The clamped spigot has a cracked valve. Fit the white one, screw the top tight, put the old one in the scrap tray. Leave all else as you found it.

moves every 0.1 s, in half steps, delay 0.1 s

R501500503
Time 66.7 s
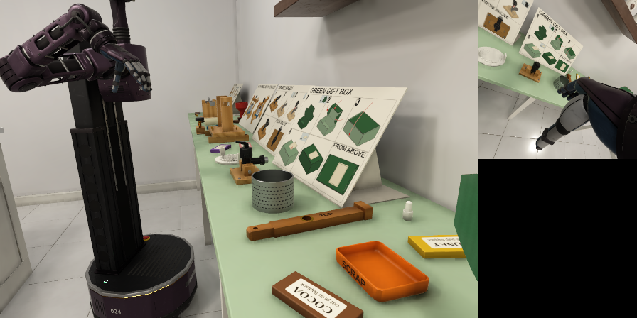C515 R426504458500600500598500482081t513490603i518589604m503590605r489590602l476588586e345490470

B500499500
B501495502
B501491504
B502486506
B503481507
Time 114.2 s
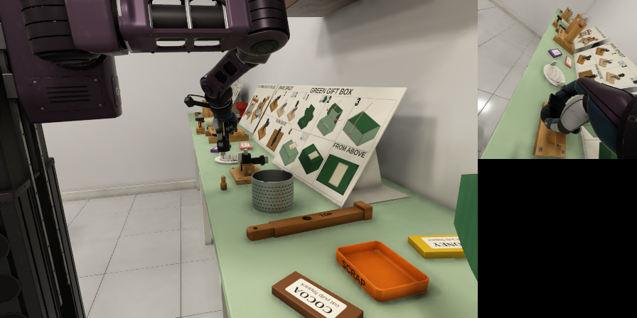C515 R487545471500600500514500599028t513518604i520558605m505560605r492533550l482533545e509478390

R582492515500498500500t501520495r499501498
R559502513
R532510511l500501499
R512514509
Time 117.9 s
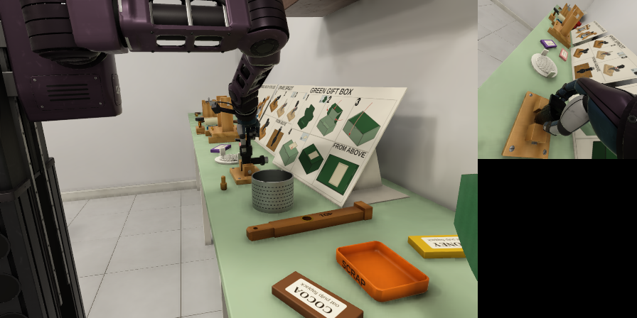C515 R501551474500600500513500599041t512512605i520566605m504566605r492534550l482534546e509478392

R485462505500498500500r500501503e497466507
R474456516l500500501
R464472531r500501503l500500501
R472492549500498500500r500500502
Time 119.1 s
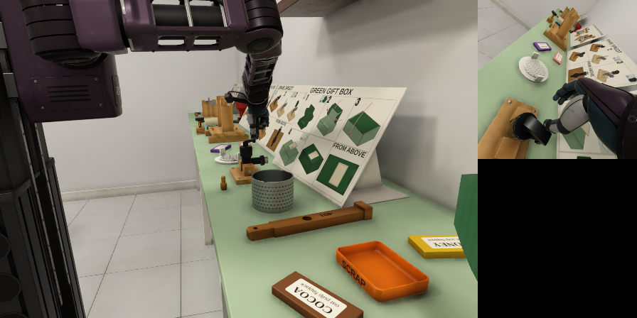C515 R510545481500600500509500600038t513516605i520566605m505566605r492533556l482534549e507476398

R442500456500496500500t499497500
R428500491
R432500525t501496500
R451500554499498502500
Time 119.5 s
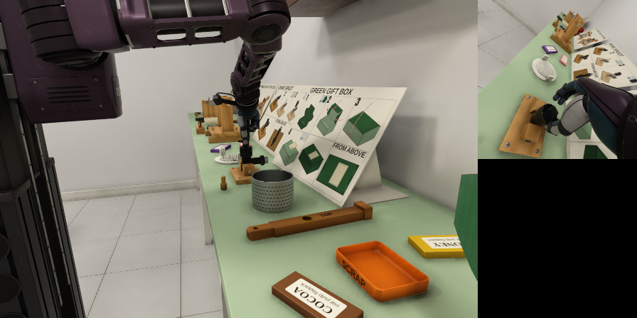C515 R500545474500600500506499600040t510513604i520566605m505566605r492533556l482533550e509473391

R480500572500496500500t503499500
R517500567
R545500548500496500500t502503500
R564500517t501505500
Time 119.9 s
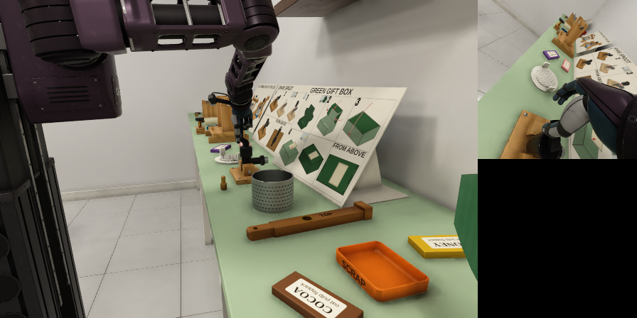C515 R498546486500600500505500600045t513508604i520566605m505566605r492533556l482533550e506475401

R567500483t499505500
R550500451501498498500t498504500
R518500432501496498500t497501500e521486437
R482500432t497499500e516468444
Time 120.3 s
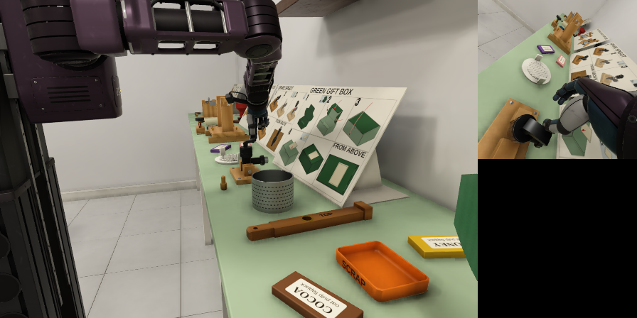C515 R509546482500600500503500600038t514516604i520566605m505566605r492533556l482533550e507479398

R450500448500496500500t498497500
R431500479
R428502513t500496501
R444500544499496502500t502496501
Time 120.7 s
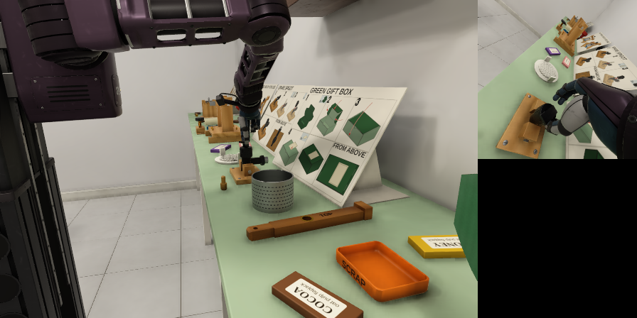C515 R501546474500600501501499600040t510514604i520566605m505566605r492533556l482533550e509474390

R469500567
R505500569500496500500t503501500
R538500556t503503500
R560500528501498498500t501504499
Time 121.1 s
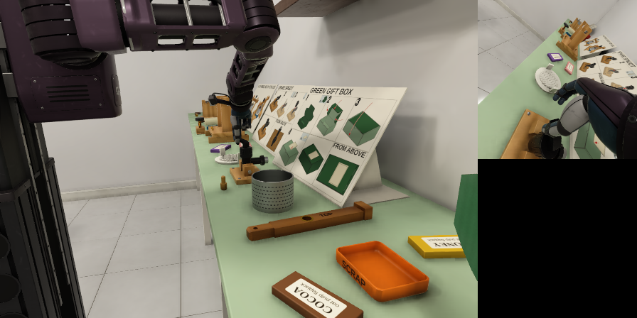C515 R497546485499600500498500600045t513508605i520566605m505566605r492533556l482533550e506476400

R567500494501498498500t499505499
R557500460501496498500e516508459
R531500437t497502500
R495500431500496500500t497499500
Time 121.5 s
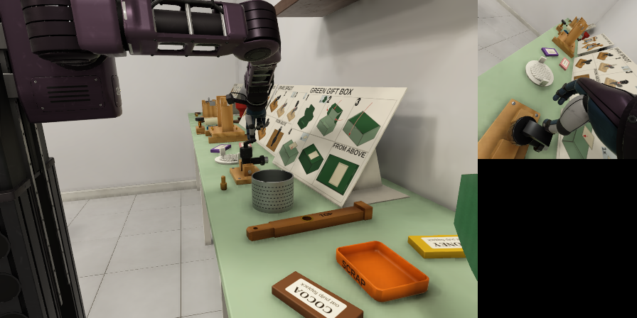C515 R508546483500600500496500600038t515515604i520566605m505566605r492533556l482533550e507480399

R460500439
R441500464t499496500
R441500492500498500500t500496501
R466502510t501496501
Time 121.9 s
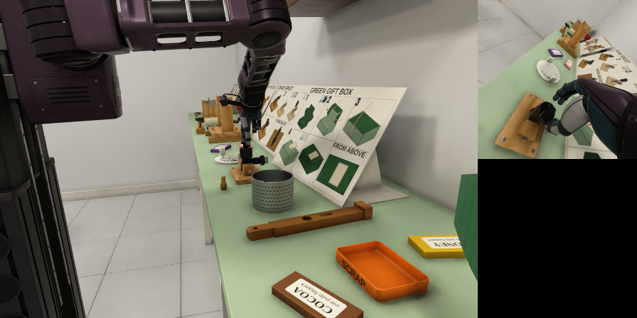C515 R502546473500600500495500600040t511514604i520566605m505566605r492533556l482533550e509475390

R500508506t502498501
R520514499
R517520496t502501500e500510504
R504524500t501501499e499512508
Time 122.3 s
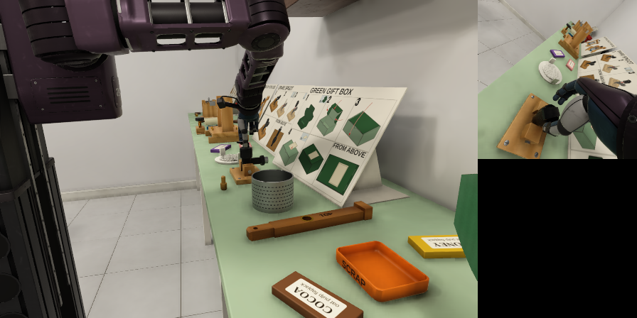C515 R502548474500600500494500600043t512511605i520566605m505566605r492533556l482533550e509476390

R497526501
R497524501t500501500
hold
hold
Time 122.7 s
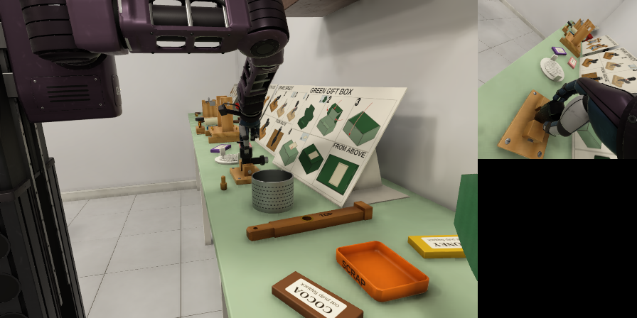C515 R502553474500600500494500600042t513512604i520566605m505566605r492533556l482533550e509479391

hold
Rt500505500i500495500m500495500
hold
Rt500505500
Rt500501500i500496500m500495500
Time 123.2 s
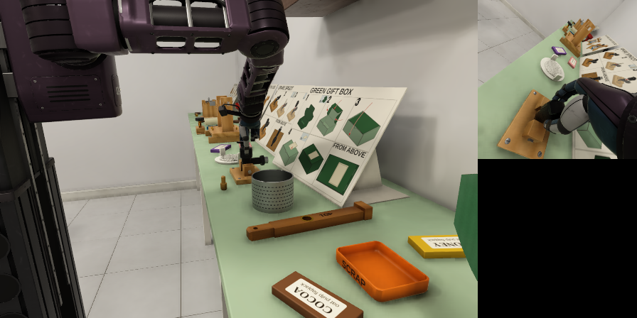C515 R502553474500600500494500600034t513515605i520562605m505562605r492533556l482533550e509479392

Rt500499500i500496500m500495500
Rt500501500i500501500m499500500
Rt501519495i499493498m500493497r500501498l500500499
Rt504536487i498485496m499486494r500500497l500500498
Rt506545478i497478493m499479491
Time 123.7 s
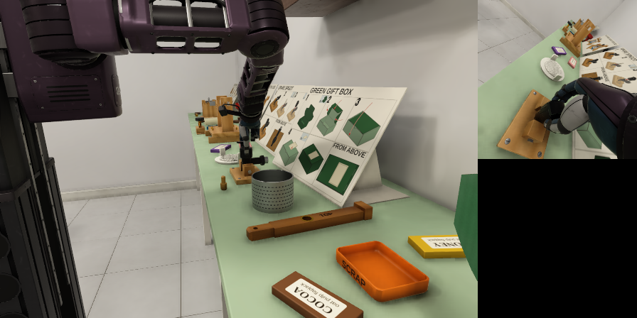C515 R502553474500600500494500600030t513517604i520560605m505560605r492534555l482533550e509479392

Rr500500498l501500498
R497498501498502499500t505543478i497476492m500478491r500500498l501500498
R499498502498514499500r500500498e501502498
R499500502500528500500r500500498l500500498
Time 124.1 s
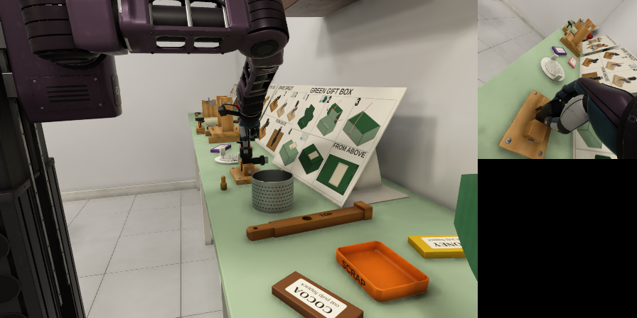C515 R502553474500600500495500600028t514519604i518560605m503559605r492534552l483533547e509479392

R499500502500538500500t502537483i499480493m502482492r500500498l500500498
R499500502500542500500t501532487i500483495m502485494r500500498e500526494
R499500502500542500500r500500498l500500498
R499500502500540500500t502534486m500483494r500500498l500501498
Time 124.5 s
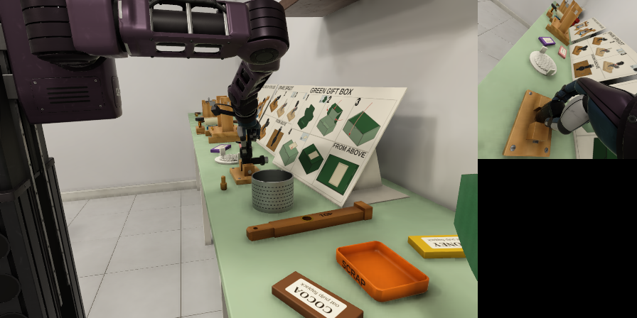C515 R502553474500600500520500598028t512519604i520559605m505560605r492533550l482533545e509482391

R499498502500540500500t503532487i497484495m499484494r500501498
R499498502500540500500i497485495
R500498500500540500500t506536484i497483494m499481492l500501499
R502498501500542500500t508540481i497481493m499479491r499501499
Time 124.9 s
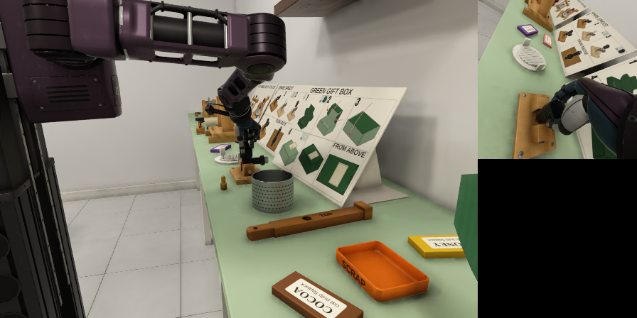C515 R502553474500600500545500589028t509519604i520558605m505560605r492534548l482534543e509487391

R502498501498542499500t510543478i497479492m499477489
R503498499498542499500l500501500e492504525
R503498499498542499500r500501500e492492531
R503498499498540499500t512543477
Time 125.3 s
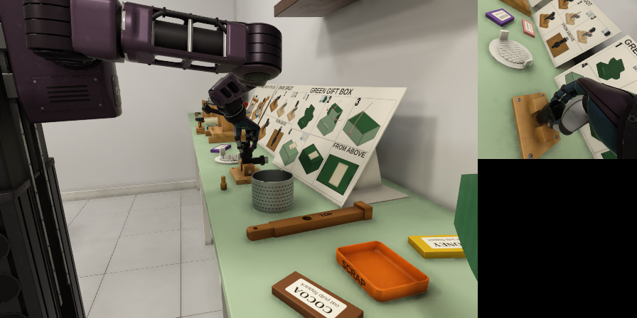C515 R502553474500600500568500574027t507519604i522557605m503560605r491535547l482535543e508490394

R501498498498536499500
R501498496500532500500e492492527
R501498496498522499500
R501498496498514499500t514543477i495480492r500501499
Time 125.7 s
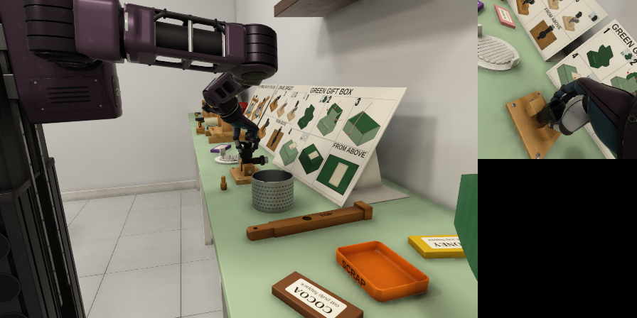C515 R502553475500600501582500557026t506520604i522557605m503560605r492535547l482535543e506489399

R501498496498510499500
Re498492506
R502498494497508501500t517543477i497479492
R499498497500500500500
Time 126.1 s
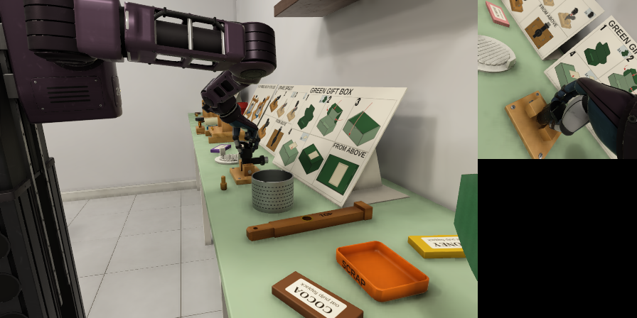C515 R502553475500600501584499554026t505520603i520557605m503560605r492536547l482535543e506488400

Rt519543477
hold
hold
hold
R498500499496496499500t513531488i496486495m501484494
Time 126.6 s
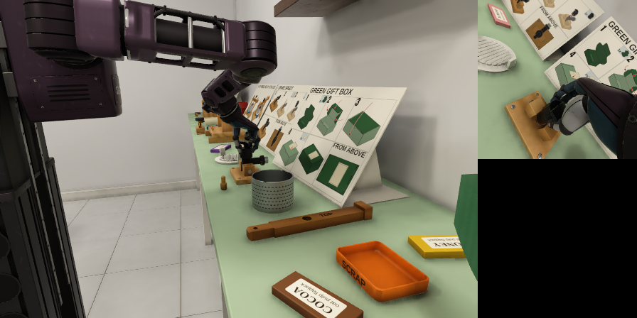C515 R502553475500600502584499555026t507520604i522557605m503560605r492536547l482535543e506488400

R498498499494488500500t503508499i499497499m501496499
R498498499494486500500t500499500i500501500m500501500
R497498501498488499500t499497500i501503500m499503500
R497496501498492499500t500492499i500506500m499506500r500500501l500500501
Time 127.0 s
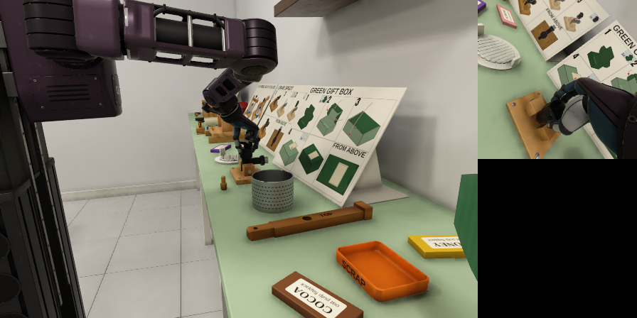C515 R502553475500600500579500561029t508518604i522558605m503561605r492536547l482535543e506487400

R497490501t503494500i499507500m501507500r500499504l500498502
R497474501500504500500t504496500i498504500m502504500r500499503l501497503
R496456500500510500500t504501501m502498500r500498505l500499503
R493440495500510500500r500500503l500500502e504454501
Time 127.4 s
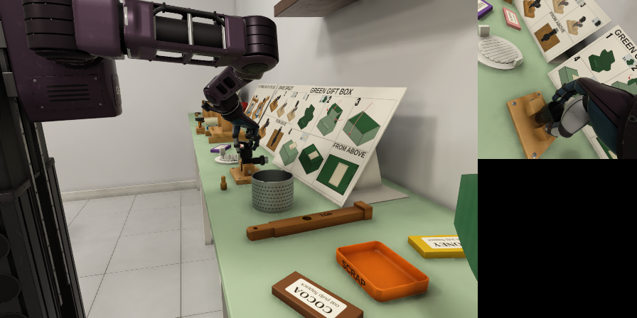C515 R502551475500600499578500563042t510511604i521565605m504568605r492535550l482534545e506485399

R489436489m501497500r500501503l500500502
R482444476500492500500t501502500r500500502
R473460464500478500500t501501500r500500502
R468480455500468500500l500500501
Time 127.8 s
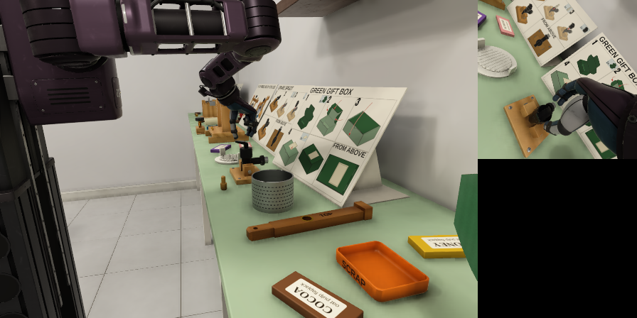C515 R500539473500600499579500561039t512513605i520565605m505565605r492535553l482533547e507477398

R466496454499464502500r500500501l500500501
R463510451499462502500r500499501l500500501e512494447
R462522449500462500500l500500501
R459538441498462499500l500500501
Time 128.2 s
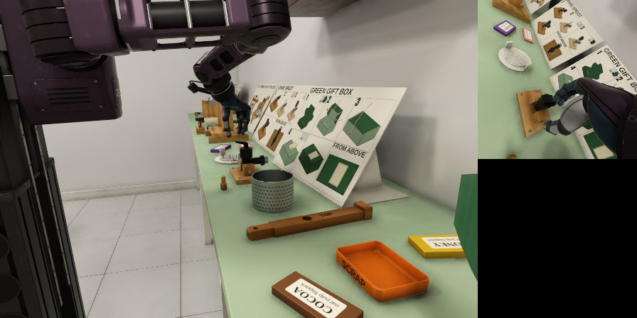C515 R494538463500600500563500577038t512514605i520565605m505565605r492535555l482533548e510475387

R458550438497464501500
R460550443499468502500l501500501
R468540457499476502500
R484532476500486500500
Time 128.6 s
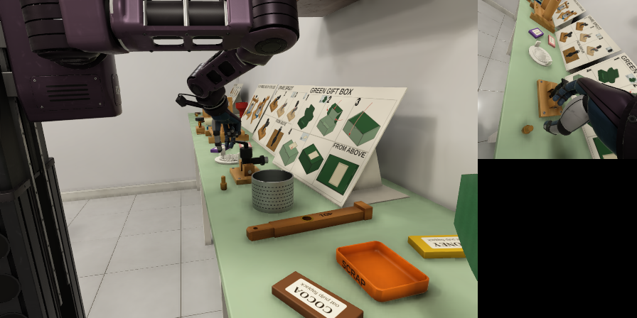C515 R486546452500600499543500590038t512514605i520565605m505564605r492534555l482533549e511480377

R498526495
R505516504
hold
hold
